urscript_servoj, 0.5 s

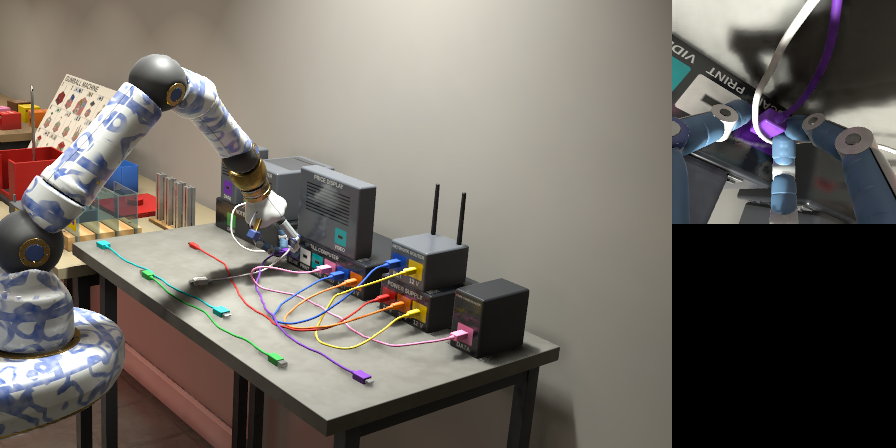R joints 9 36 30 98 -47 27 -49, 653 130 42, 49 6 -87, -16 99 -2, 18, tips 0 -35 146, 8 4 146, -5 3 145. Torso joints 414. Base. Camera -424 -1419 653, 59 75 -28, 80 -60 6
servoj([0.1500, 0.6221, 0.5289, 1.7026, -0.8200, 0.4715, -0.8534])
rq_move(223)
set_thumb([0.000, -0.035, 0.146])
set_index([0.008, 0.004, 0.146])
set_middle([-0.005, 0.003, 0.145])
set_torso([0.414])
set_base([0.000, 0.000, 0.0000])

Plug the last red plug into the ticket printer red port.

servoj([0.2175, 0.4097, 0.6300, 1.9131, -0.7272, 0.4612, -0.8899])
rq_move(231)
set_index([0.004, 0.002, 0.144])
set_middle([-0.004, 0.002, 0.144])
